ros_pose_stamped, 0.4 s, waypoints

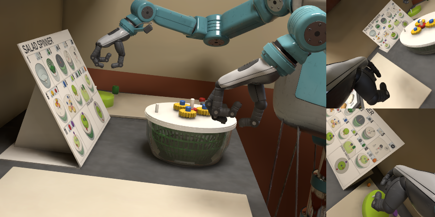R 371 -635 145, 0 0 -100, 90 -44 0, 11, tips 17 28 106, 17 65 108, 6 43 74. L 571 47 175, 0 0 -100, -57 82 0, 10, tips 18 -29 107, 18 -65 108, 7 -44 74. Base. Camera 1218 541 402, -67 -70 -25, -74 66 11
right_pose: {position: {x: 0.3712, y: -0.6346, z: 0.1449}, orientation: {x: -0.849, y: -0.529, z: -0.002, w: 0.001}}
right_gripper: {position: 0.0114}
right_thumb: {thumb_x: 0.0172, thumb_y: 0.0280, thumb_z: 0.1062}
right_index: {index_x: 0.0175, index_y: 0.0654, index_z: 0.1076}
right_middle: {middle_x: 0.0062, middle_y: 0.0433, middle_z: 0.0739}
left_pose: {position: {x: 0.5715, y: 0.0466, z: 0.1754}, orientation: {x: -0.299, y: 0.954, z: -0.001, w: 0.001}}
left_gripper: {position: 0.0099}
left_thumb: {thumb_x: 0.0178, thumb_y: -0.0294, thumb_z: 0.1066}
left_index: {index_x: 0.0175, index_y: -0.0650, index_z: 0.1078}
left_middle: {middle_x: 0.0066, middle_y: -0.0436, middle_z: 0.0738}
base: {forward: 0.0000, left: 0.0000, turn_left: 0.000}

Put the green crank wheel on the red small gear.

right_pose: {position: {x: 0.3573, y: -0.7043, z: 0.1081}, orientation: {x: -0.855, y: -0.518, z: -0.001, w: -0.004}}
right_gripper: {position: 0.0115}
right_thumb: {thumb_x: 0.0172, thumb_y: 0.0276, thumb_z: 0.1068}
right_index: {index_x: 0.0175, index_y: 0.0652, index_z: 0.1075}
right_middle: {middle_x: 0.0062, middle_y: 0.0437, middle_z: 0.0733}
left_pose: {position: {x: 0.5714, y: 0.0466, z: 0.1753}, orientation: {x: -0.299, y: 0.954, z: -0.001, w: 0.001}}
left_gripper: {position: 0.0098}
left_thumb: {thumb_x: 0.0178, thumb_y: -0.0295, thumb_z: 0.1066}
left_index: {index_x: 0.0176, index_y: -0.0649, index_z: 0.1077}
left_middle: {middle_x: 0.0066, middle_y: -0.0437, middle_z: 0.0740}
base: {forward: 0.0001, left: 0.0001, turn_left: 0.001}
